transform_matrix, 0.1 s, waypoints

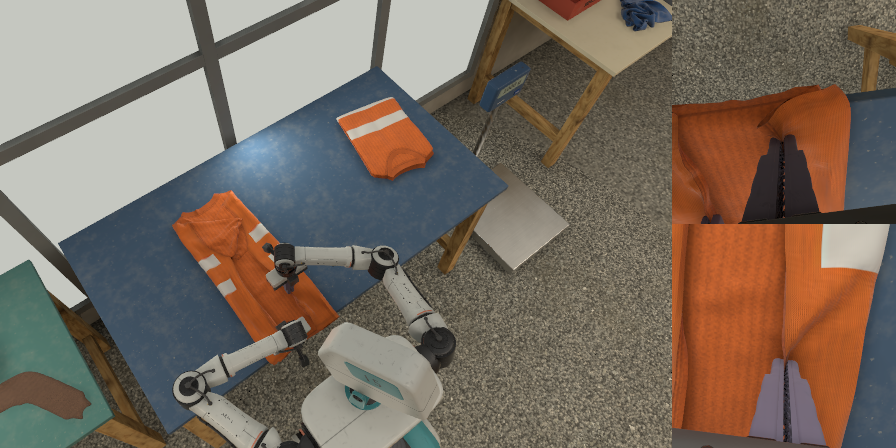R 527 -62 30, 0 0 -100, 2 -100 0, 3. L 394 53 40, 31 1 -95, -4 100 0, 3. Base. Camera -85 249 1684, 38 -31 -87, -59 -80 3
right matrix: 1.000 0.018 -0.005 0.527 0.018 -1.000 0.000 -0.062 -0.005 0.000 -1.000 0.030; gripper: 0.003
left matrix: -0.951 -0.038 0.307 0.394 -0.036 0.999 0.013 0.053 -0.307 0.002 -0.952 0.040; gripper: 0.003
base: 0.000 0.000 0.000

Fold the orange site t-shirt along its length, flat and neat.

right matrix: 1.000 0.026 0.005 0.526 0.025 -1.000 0.002 -0.051 0.005 -0.001 -1.000 0.028; gripper: 0.000
left matrix: -0.951 -0.026 0.307 0.395 -0.024 1.000 0.009 0.044 -0.307 0.002 -0.952 0.036; gripper: 0.000
